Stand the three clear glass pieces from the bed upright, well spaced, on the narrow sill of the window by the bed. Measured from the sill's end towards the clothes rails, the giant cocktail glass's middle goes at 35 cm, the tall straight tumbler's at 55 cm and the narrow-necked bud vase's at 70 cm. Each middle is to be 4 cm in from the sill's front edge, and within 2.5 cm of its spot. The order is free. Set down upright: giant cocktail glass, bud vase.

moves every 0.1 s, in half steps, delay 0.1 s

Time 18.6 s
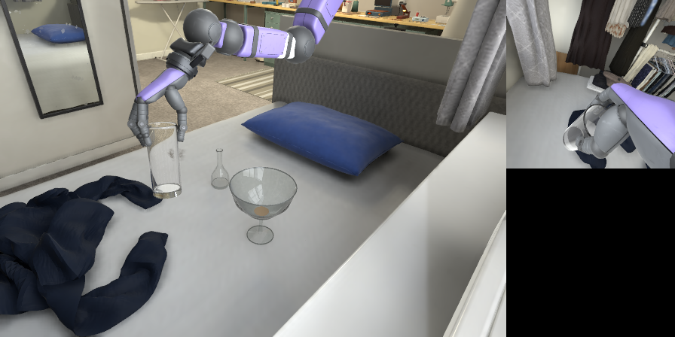C531 R462569389516593468410500456051t514514622i522577623m504583623r487580620l472577607e532540480

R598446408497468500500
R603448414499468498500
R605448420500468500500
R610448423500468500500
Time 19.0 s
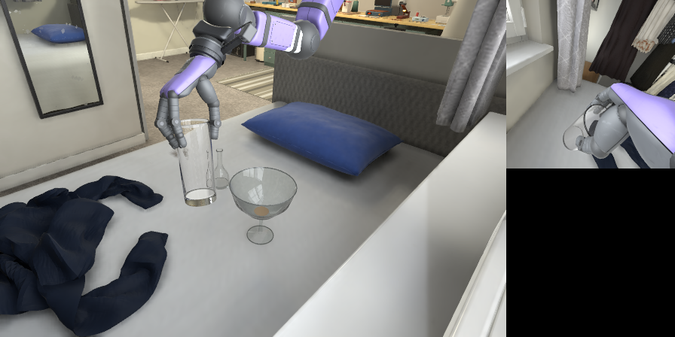C531 R483559371522593472422500437051t514514622i522577623m504583623r487580620l472577607e533535472

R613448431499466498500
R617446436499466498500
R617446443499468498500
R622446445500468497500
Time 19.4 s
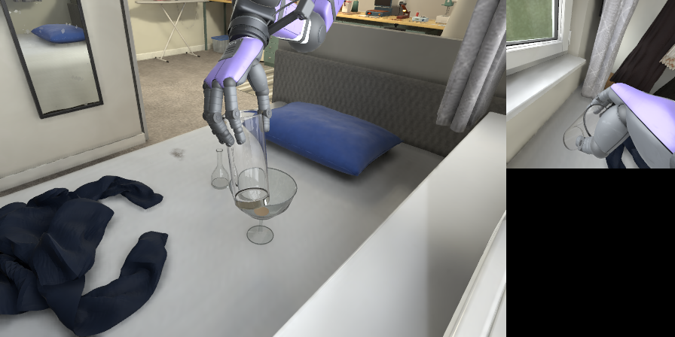C531 R507548358528593478439499421051t514514622i522577623m504583623r487580620l472577607e535528462

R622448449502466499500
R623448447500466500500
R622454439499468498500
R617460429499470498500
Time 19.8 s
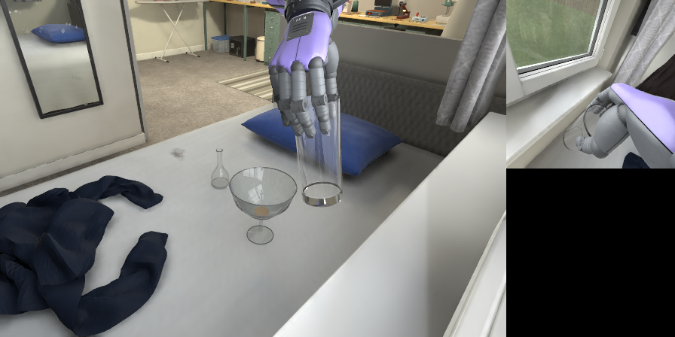C531 R533539348532593485458500409051t514514622i522577623m504583623r487580620l472577607e539518451

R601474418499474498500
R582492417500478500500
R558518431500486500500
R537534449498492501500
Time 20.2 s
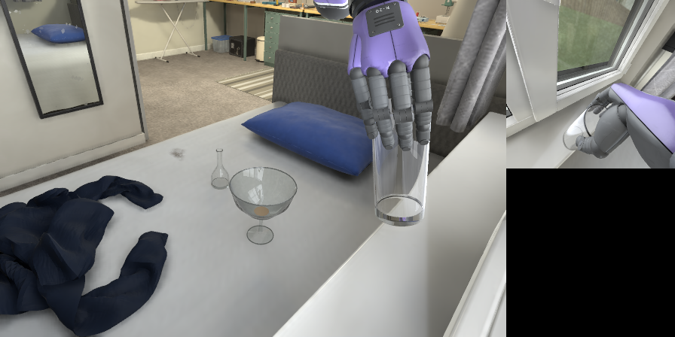C531 R551537332535593491474500404051t514514622i522577623m504583623r487580620l472577607e547506441

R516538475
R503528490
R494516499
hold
